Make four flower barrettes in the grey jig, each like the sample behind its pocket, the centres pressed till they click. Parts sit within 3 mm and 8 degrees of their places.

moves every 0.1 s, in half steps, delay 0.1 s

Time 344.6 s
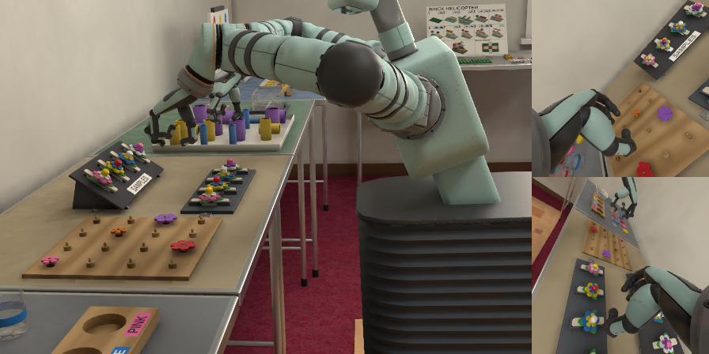C516 R472574627502600495432498427022t514516591i514563591m505537562e514535716 L453569550500600500599500485016t514480591i514441591m506464563e527532491

hold
hold
hold
hold
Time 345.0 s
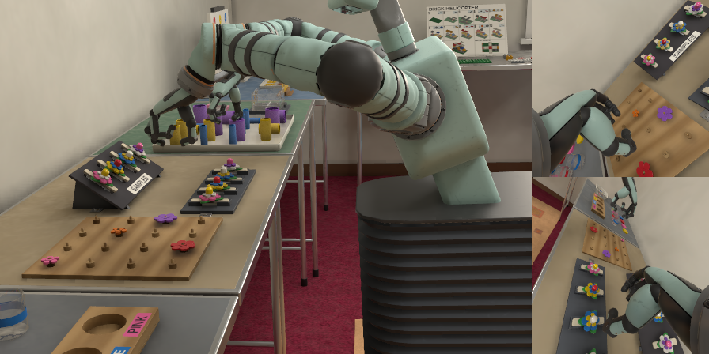C516 R472574627503600495432498427022t514516591i514563591m505537562e514535716 L453569550500600500599500485016t514480591i514441591m506464563e527532491

done
